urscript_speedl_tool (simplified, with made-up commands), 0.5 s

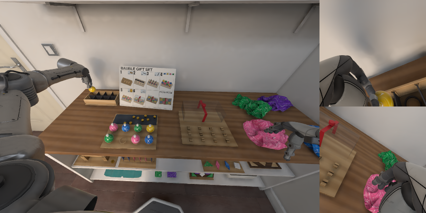R 491 413 230, 0 100 0, 24 0 97, 104, tips 9 -10 133, 25 112 135, 6 113 135, -11 113 131. L -549 450 735, 1 100 0, 24 0 -97, 0, tips 18 -39 122, 19 -63 123, 7 -48 68, -11 -47 60. Base. Head 14 42. Camera 1372, 0 67 74, 100 0 0

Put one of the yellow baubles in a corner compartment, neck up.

right: speedl(in_tool([0.000, 0.000, 0.000, 0.00, 0.00, 0.00]), a=5)
right: rq_move(0)
right: set_thumb([0.000, 0.000, 0.000])
right: set_index([0.000, 0.000, 0.000])
right: set_middle([0.000, 0.000, 0.000])
right: set_ring([0.000, 0.000, 0.000])
left: speedl(in_tool([-0.012, -0.027, 0.020, 0.00, 0.00, -0.18]), a=5)
left: rq_move(255)
left: set_thumb([0.000, 0.000, 0.000])
left: set_index([0.000, 0.000, 0.000])
left: set_middle([0.000, 0.000, 0.000])
left: set_ring([0.000, 0.000, 0.000])
set_base([0.000, 0.000, 0.000])
set_head([0.00, 0.00])
